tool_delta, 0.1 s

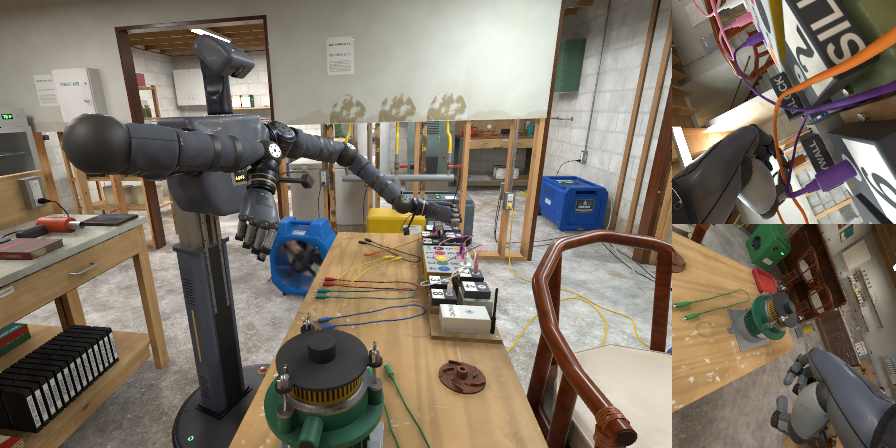R -169 280 687, -32 94 -12, 34 0 -94, 7, tips 18 31 107, 18 64 108, 7 43 74, -10 40 66, -21 39 60. L 457 414 1369, 83 25 50, -51 0 86, 0, tips 16 -38 106, 19 -53 109, 7 -45 63, -10 -41 57, -22 -41 52. Base. Camera 532, -1 30 96, 100 3 0

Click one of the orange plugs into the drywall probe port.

R503500499500500500500t500499500i500500500m500500500r500500500l501500499 L520502503500501501500t506477484i506523481m500500500r500499499l500500500 B500500500
